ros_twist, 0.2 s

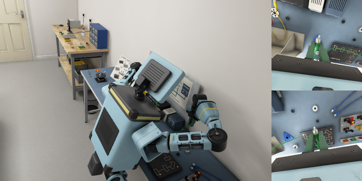R 416 -175 304, 0 0 -100, 1 -100 0, 13. L 416 169 304, 0 2 -100, 0 -100 -2, 13. Base. Camera -505 -850 1156, 46 72 -52, 87 -47 12

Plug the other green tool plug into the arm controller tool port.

right_twist: {linear: {x: 0.000, y: 0.000, z: 0.000}, angular: {x: 0.00, y: 0.00, z: 0.00}}
right_gripper: {position: 0.000}
left_twist: {linear: {x: 0.000, y: 0.000, z: 0.000}, angular: {x: 0.00, y: 0.00, z: 0.00}}
left_gripper: {position: 0.000}
cmd_vel: {linear: {x: 0.001, y: 0.139}, angular: {z: -0.01}}
